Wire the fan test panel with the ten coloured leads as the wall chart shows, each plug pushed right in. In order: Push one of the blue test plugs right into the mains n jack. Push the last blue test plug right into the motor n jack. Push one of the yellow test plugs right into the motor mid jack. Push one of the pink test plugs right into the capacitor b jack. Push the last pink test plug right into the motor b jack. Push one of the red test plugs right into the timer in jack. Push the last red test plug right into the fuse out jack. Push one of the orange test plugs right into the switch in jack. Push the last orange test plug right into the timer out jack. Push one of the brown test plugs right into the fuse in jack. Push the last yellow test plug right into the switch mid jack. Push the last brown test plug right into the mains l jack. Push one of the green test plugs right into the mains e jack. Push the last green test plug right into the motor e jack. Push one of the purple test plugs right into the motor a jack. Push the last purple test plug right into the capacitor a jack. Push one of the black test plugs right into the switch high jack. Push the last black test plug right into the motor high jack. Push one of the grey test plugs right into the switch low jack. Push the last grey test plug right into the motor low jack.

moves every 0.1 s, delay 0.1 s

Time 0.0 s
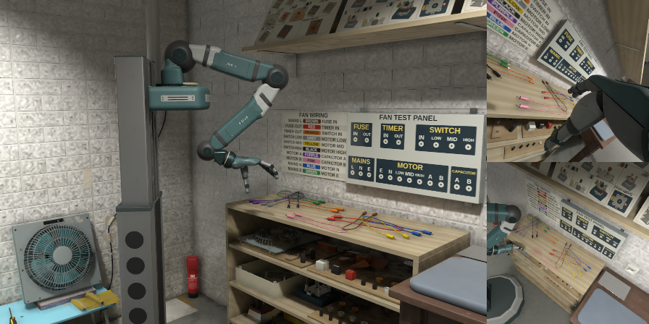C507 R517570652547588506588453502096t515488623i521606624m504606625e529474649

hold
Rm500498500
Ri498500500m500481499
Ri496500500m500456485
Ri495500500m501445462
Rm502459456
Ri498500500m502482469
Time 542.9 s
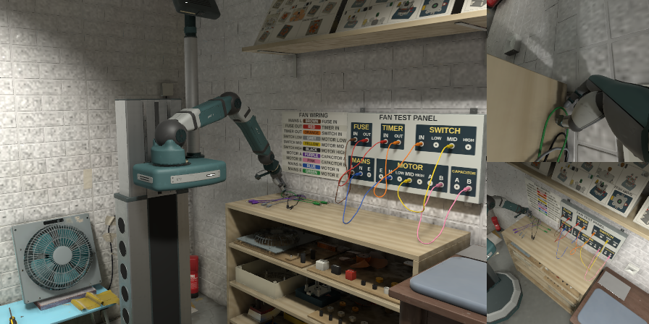C507 R552606781550586493508503600010t516529624i515564625m506544574e487497706

Rt500504500i501494500
Rt500504500
Rt500504500i501494500
Rt500504500i501493499
Rt500504500i501493499
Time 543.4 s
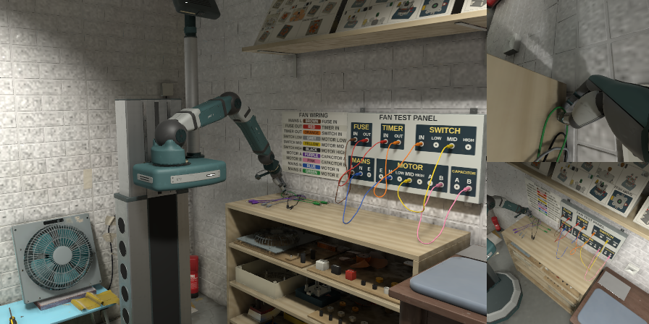C507 R552606781551586493508503600002t515535624i516560626m506544574e487497706

Rt500504500i501493500
Rt500504500i501494500
Rt500504500i501493499
Rt499504500i501492498
Rt499505500
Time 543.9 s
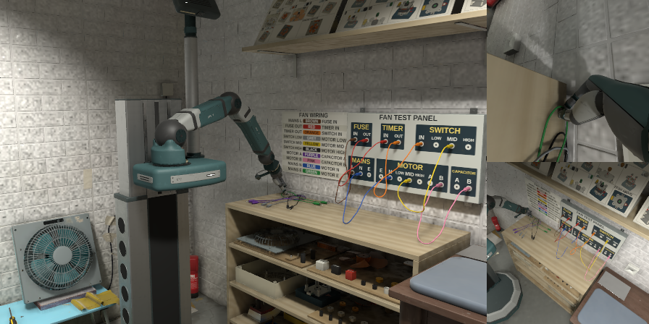C507 R552606781551586493508503600000t516540625i516553626m506544574e487497706

Rt500506500
Rt500504499i501498499
Rt501513495i502487495m500500498
Rt502523489i504476489m500500497
Rt503532485i506470484m500500497
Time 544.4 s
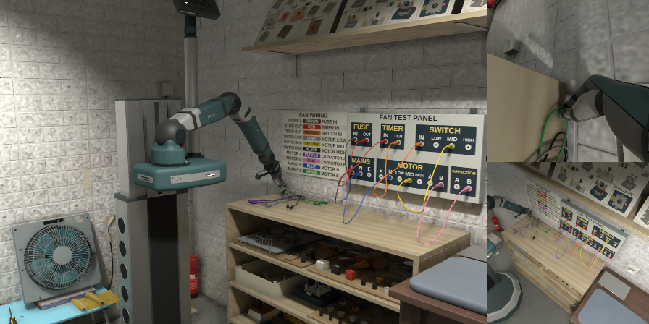C507 R552606780550586493508503600000t515540625i517550625m506544573e487497706

Rm500500497
Rm500500497
Rm500500497
R499499500m500500497
R497492500501502502500m500500497
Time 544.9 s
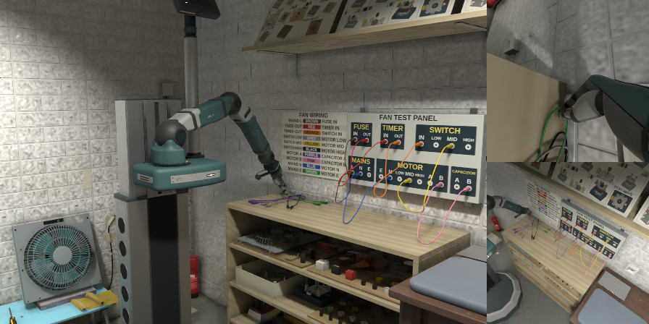C507 R552606780550586493508503600000t515541625i517550625m506544568e487497706

R494484501502504504500m500500497
R492480501503505505500t502524490i504477489m500500497
R493480500503506506500t501516495i502485494m500500497
R494482500502506506500m500501498
R494483501502505506500t501516494m500501498
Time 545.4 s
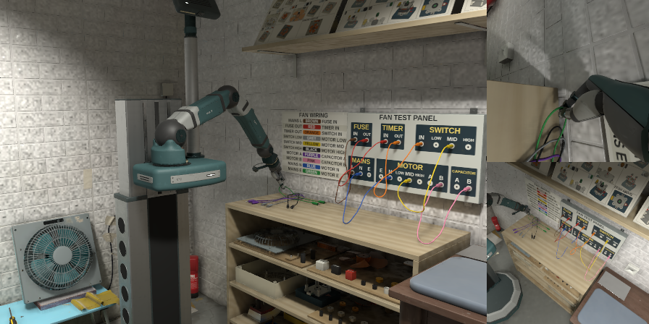C507 R549598781543590493516500599000t516542625i523549625m507544564e485490705

R494483501502505506500t501515495i495489495
R494484501502505506500i494491496
R495484501502505505500
R495484500502506505500i497490495
R495483501502506506500
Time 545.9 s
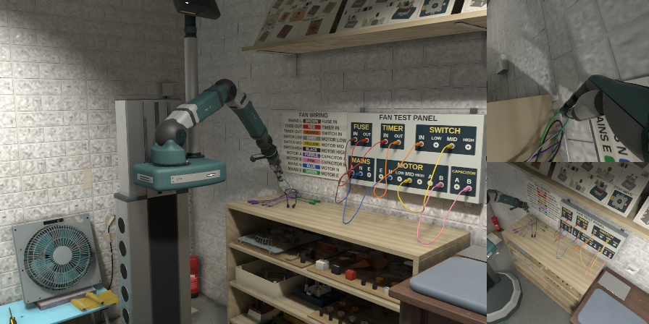C507 R546589781532594493526499597000t508546624i518546624m506545562e482484703

R494484501501506506500
R495485501502505505500i497492496
R496488500502504504500i496493497
R497492500
R499497500500501501500
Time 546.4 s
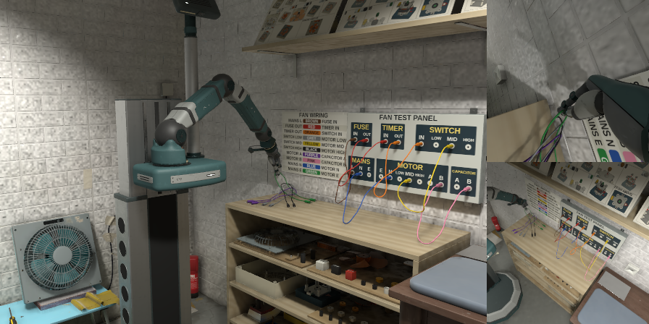C507 R543582781523597493535498594000t511547624i521545624m506545562e480479701

Ri500490495
hold
hold
hold
hold
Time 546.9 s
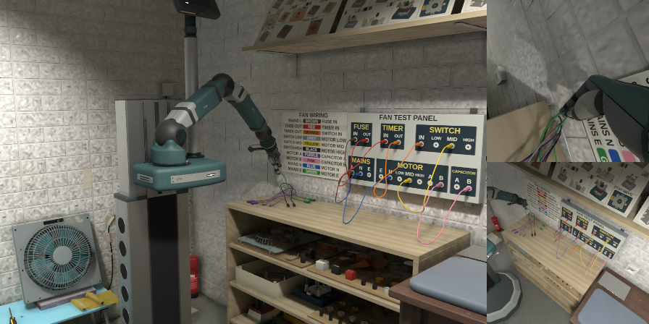C507 R543582781523597493535499593000t508546623i518544623m506545562e480478700

R500490500501502501500
R501481500502505503500
R501476500502506504500
R500474501501506505500
R499474501501506505500
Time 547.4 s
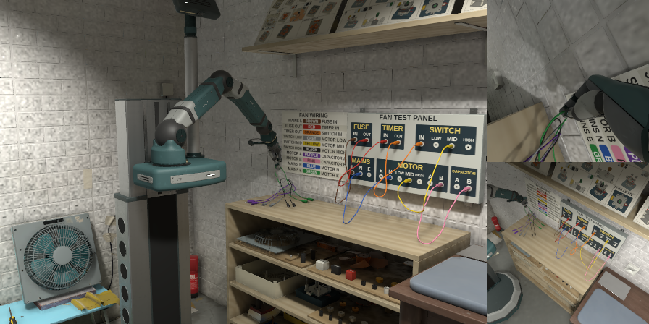C507 R543574782518598494542498591000t508546623i518544623m506545562e479475699

R498475501502506504500
R498477502502505504500
R497481503501504503500
R498489502501502502500
hold
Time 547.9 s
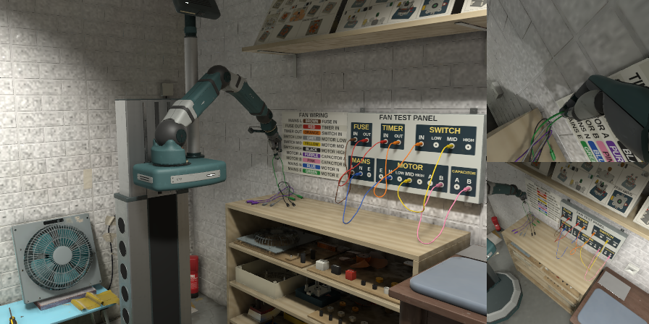C507 R541562783510599495550499587000t508546624i518544623m506545562e476471696

hold
hold
hold
hold
R500490499501501500500
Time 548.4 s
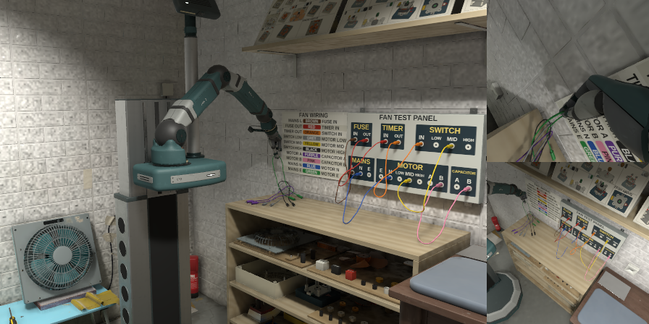C507 R541562783510599496550499587000t508546624i518544623m506545562e476470696

R500480499501502501500
R499474498501502501500
R499473498502502500500
R499474498502502500500
R499474499502502501500
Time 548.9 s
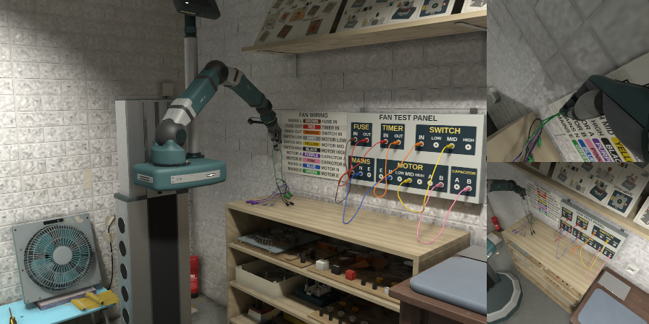C507 R541550782509600498553497585000t508546624i518544623m506545562e474466693

R499474499501502501500
R500474498501502501500
R500477498501502501500
R499480499502502500500
R499488500501501500500
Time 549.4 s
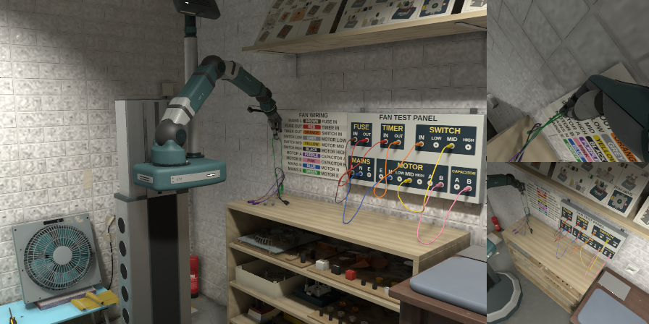C507 R541537782507600500556496583000t508546624i518544623m506545562e471462689

hold
Rt508515495i502488494
Rt509518493i503485492
Rt509521492i503483491
Rt509523490i504482489
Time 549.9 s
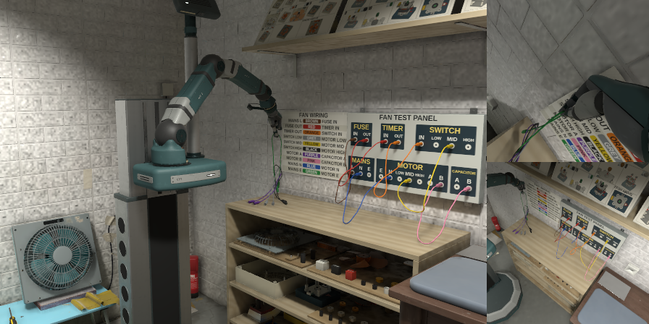C507 R541535782507600501557495582000t508547623i518543623m506545562e471461688

Rt509525489i504480488
Rt510526488i505478487
hold
hold
hold
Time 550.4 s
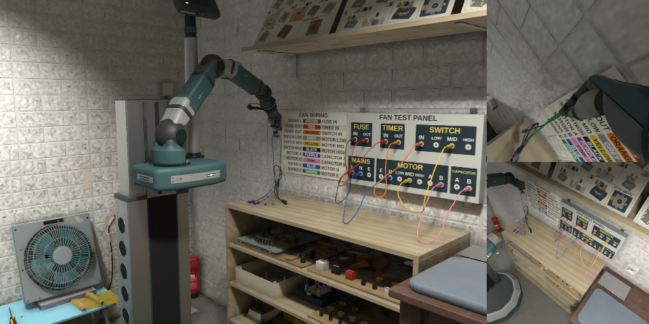C507 R541535782507600501557495582000t508548623i518542622m506545562e471461688

hold
R505493493501501499500
R511487486502503498500
R514482481503504497500
R515479480504504497500
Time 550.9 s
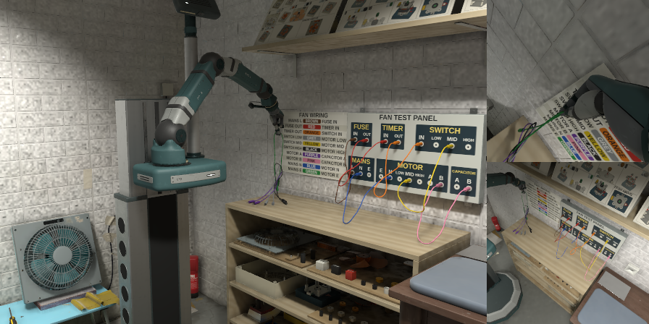C507 R544532778509600503559492581000t508548623i518542622m506545562e470459686

R514477480503504497500
R513477481502504498500
R511479484502503498500
R509484488502502498500
R505491493
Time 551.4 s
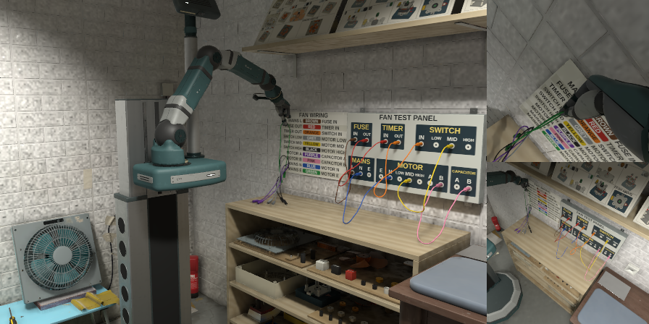C507 R551520769514599507563485576000t508548623i518542622m506545562e468454679

hold
R501500500500500500500
R500500500
hold
hold
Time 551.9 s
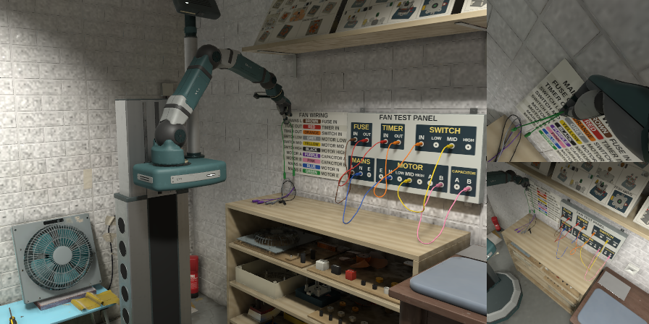C507 R551519768515599508564485576000t508548623i518542622m506545562e468453677

hold
hold
hold
hold
hold
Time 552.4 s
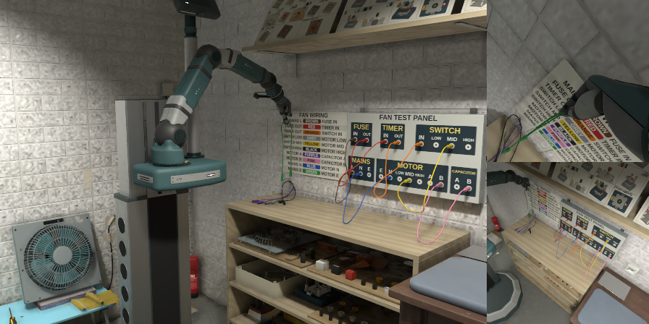C507 R551519768515599508564485576000t508548623i518542622m506545562e468453677

hold
hold
hold
hold
hold
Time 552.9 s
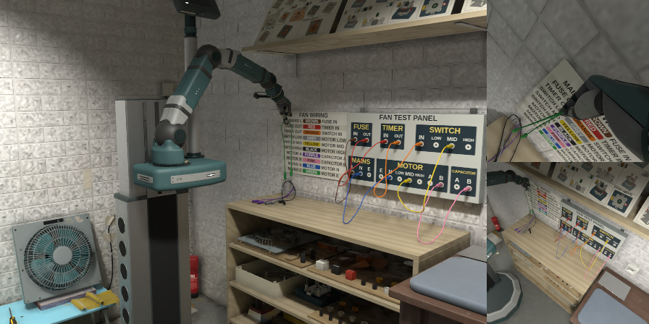C507 R551519768515599508564485576000t508548623i518542622m506545562e468453677

hold
hold
R496501489500503503500
R491502477500506507500
R487502467500510510500
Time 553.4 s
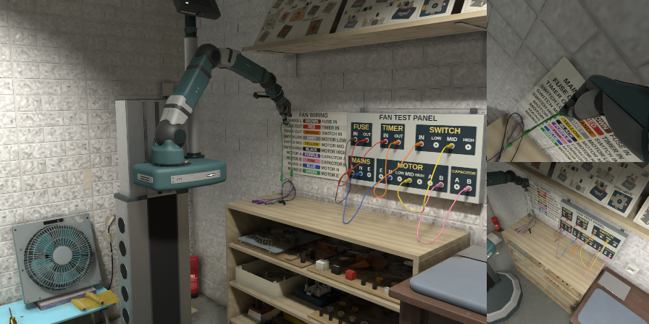C507 R550520765512599507566487574000t508548623i518542622m506545562e467452676

R484503461500512511500
R484504458499513512500t509522490i504482489
R486503457499514512500t510525488i505480487
R493504457500515510500
R500505457500515509500i504481488
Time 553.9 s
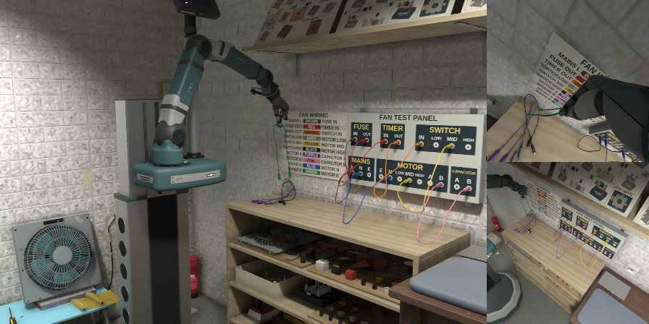C507 R541522744493600507583502556000t508549622i519540621m506546562e460446666

R506505458501516508500
R509505458502516507500
R511504458502516506500
R511504458502516506500
R511505458502517505500
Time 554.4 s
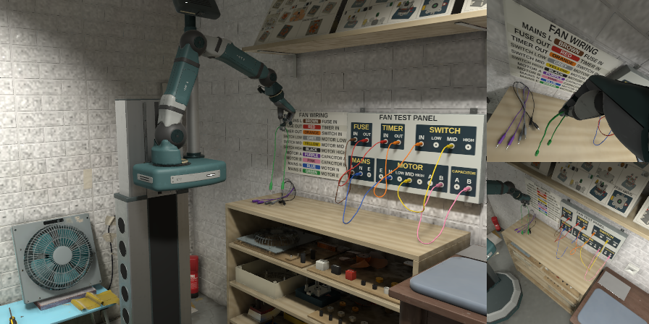C507 R544524722483598514595512528000t508549622i519540621m506546562e456443658

R511505459502517505500
R513505459502517505500
R515505459502517504500
R520506460503517503500
R526508460503517502500
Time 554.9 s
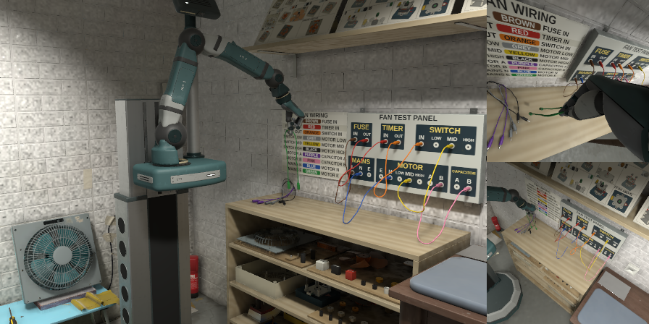C507 R551527701481595525598520498000t508549622i519540621m506546562e455442653

R530509460503517502500
R533509460503517501500
R533509460503516501500
R532510460503516501500
R531510461503515500500
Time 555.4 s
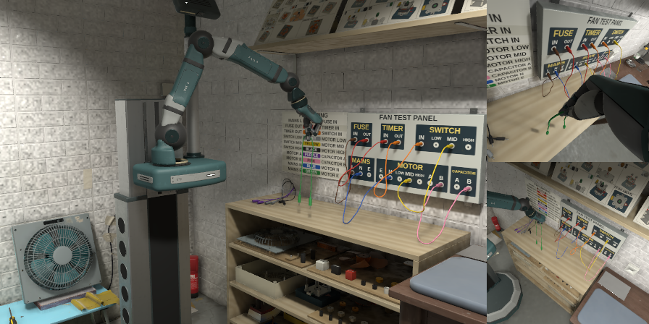C507 R567532682487592536592525469000t508549622i519540621m506546562e464444651

R529509464503514500500
R523506471503511500500
R516504479502508499500
R508502488501504499500t509521491i503484491
R502501495t509513495i502491495
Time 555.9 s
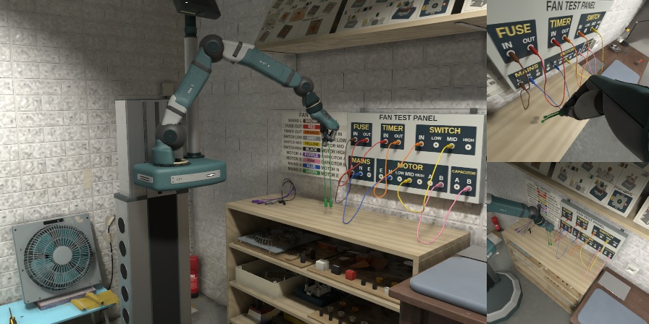C507 R580535667496590543583527452000t508549622i519540621m506546562e474448648

Rt508509497i501495497
hold
Ri501495498
hold
hold
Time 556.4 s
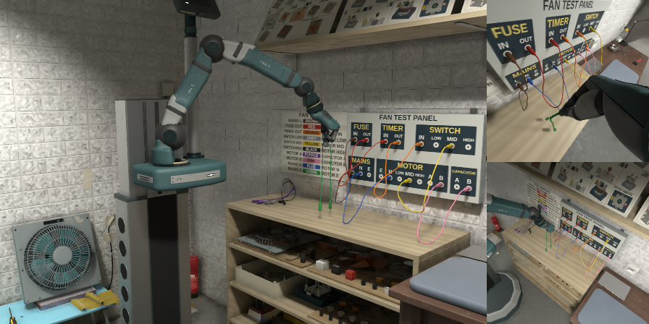C507 R580535667496590542583527451000t508549622i518541622m506546562e474449647

hold
hold
hold
hold
hold
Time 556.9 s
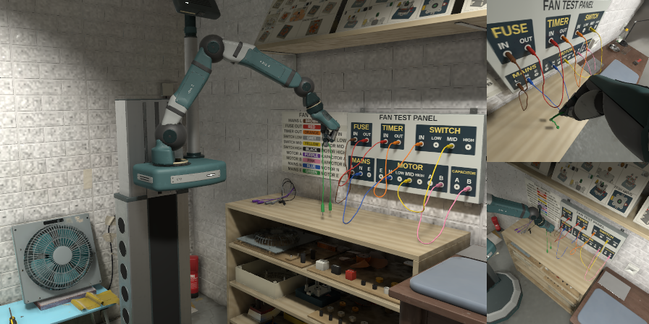C507 R580535667496590542583526451000t508549622i518541622m506546562e474448647

hold
hold
hold
hold
hold
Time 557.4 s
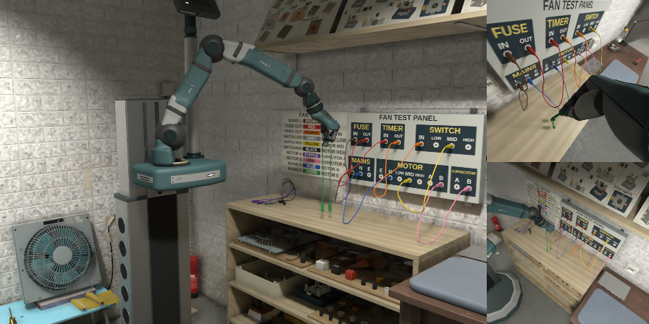C507 R580535667496590542583526451000t508549622i518541622m506546562e474449647

hold
hold
hold
hold
hold
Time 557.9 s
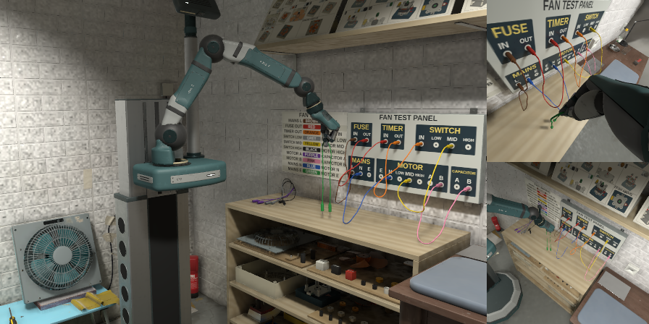C507 R580535667496590542583526451000t508549622i518541622m506546562e474449647

hold
hold
hold
hold
hold
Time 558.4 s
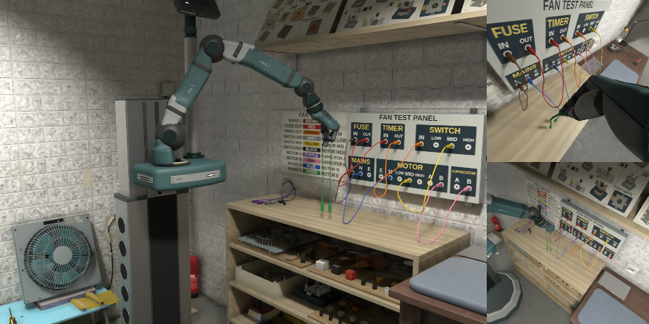C507 R580535667496590542583526451000t508549622i518541622m506546562e474449647

hold
hold
hold
hold
hold
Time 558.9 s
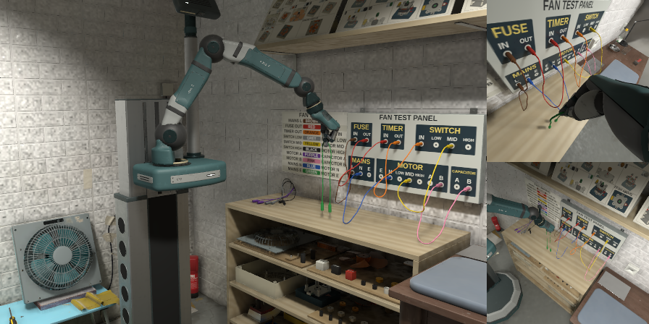C507 R580535667496590542583526451000t508549622i518541622m506546562e474449647

hold
hold
hold
R498511501500500501500
R495523502501501502500
R490530505501501503500
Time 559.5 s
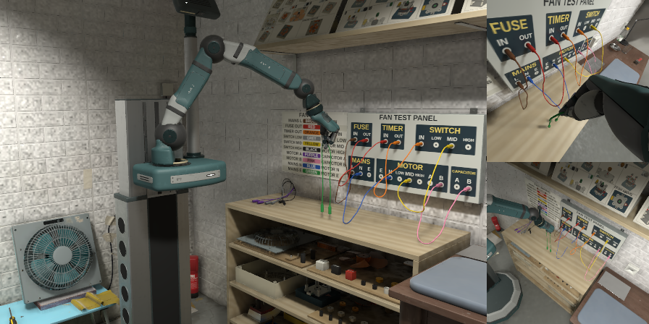C507 R579539667495590543583527451000t508549622i518541622m506546562e475449648

R485532508501500503500
R481532511501500503500
R480531512501500504500
R480530512501500504500
R479529513501500504500
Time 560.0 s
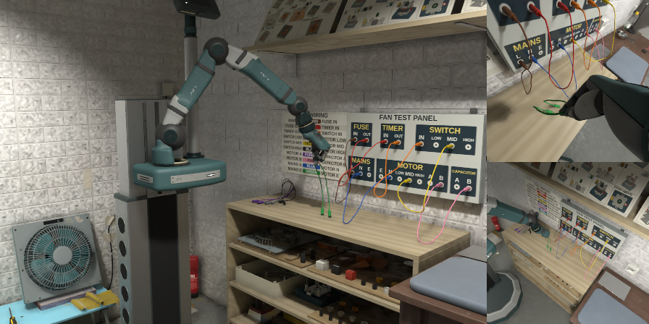C507 R570556672490589544581533451000t508549622i518541622m506546562e478450650

R478528514501500504500
R478528514501500503500
R479528514501500503500
R478529514501500503500
R478529514501499504500
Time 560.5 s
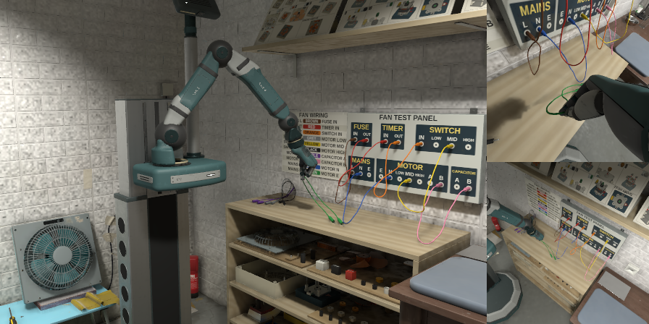C507 R559571679484588546578539452000t508549622i518542622m506546562e480452653

R478527514500499504500
R477526515500499504500
R476525516500499504500
R475524517500499504500
R474522517500499504500
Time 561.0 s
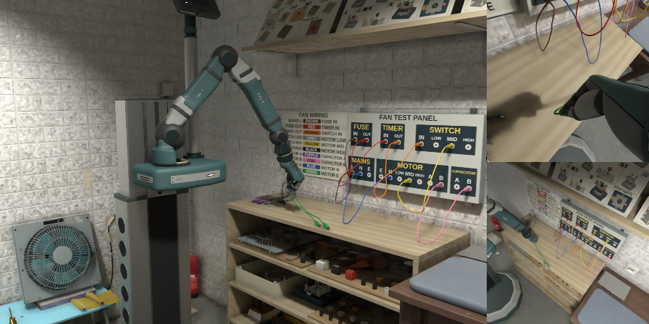C507 R546586687477586546576545453000t508549622i518542622m506546562e485456658

R473521517500498504500
R473521518499498504500
R474523518499498505500
R476523516499498505500
R481520513499498504500
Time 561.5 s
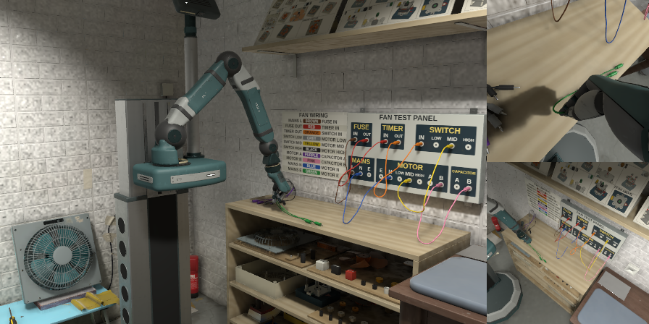C507 R531598697468584544574551456000t508549622i518542622m506546562e488461666

R486516509
R492509505500500501500
R497503502
hold
hold
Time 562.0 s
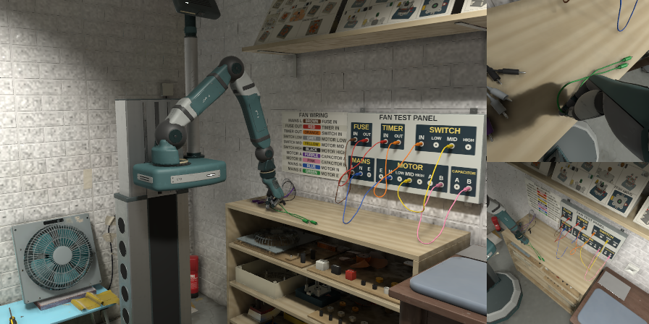C507 R526604700465583543572553456000t508549622i518542622m506546562e490465671

hold
hold
R500500500
hold
hold
